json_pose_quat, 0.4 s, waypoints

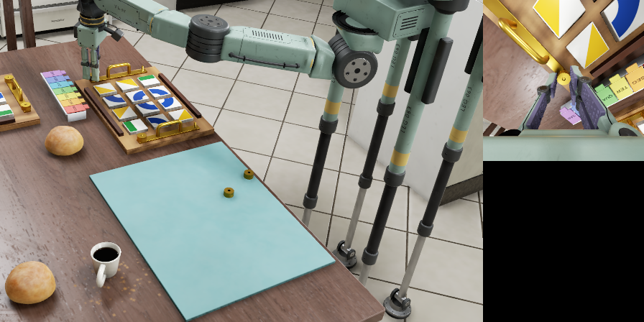R 684 -511 49, 0 0 -100, 72 69 0, 22. Base. Camera 1369 1023 986, -51 -63 -59, -82 57 11
{"arm": {"position": [0.684, -0.511, 0.049], "rotation": [0.000, 0.391, 0.920, 0.000], "gripper": 0.022}, "base": [0.000, 0.000, 0.000]}

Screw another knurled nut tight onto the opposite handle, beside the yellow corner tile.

{"arm": {"position": [0.683, -0.511, 0.049], "rotation": [0.001, 0.453, 0.892, -0.001], "gripper": 0.017}}
